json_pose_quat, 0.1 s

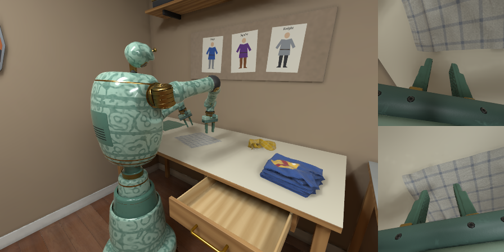R 567 -164 893, 1 -1 -100, -92 39 -1, 44. L 621 80 885, 34 -24 -91, -65 64 -41, 32. Base. Camera -503 -886 1320, 72 63 -29, 65 -76 -1
{"right": {"position": [0.567, -0.164, 0.893], "rotation": [0.000, 0.553, -0.833, 0.005], "gripper": 0.044}, "left": {"position": [0.621, 0.080, 0.885], "rotation": [0.109, -0.385, 0.898, -0.180], "gripper": 0.032}, "base": [0.000, 0.000, 0.000]}

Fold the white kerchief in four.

{"right": {"position": [0.557, -0.162, 0.899], "rotation": [0.004, 0.560, -0.829, 0.006], "gripper": 0.041}, "left": {"position": [0.615, 0.078, 0.893], "rotation": [0.083, -0.434, 0.886, -0.144]}}
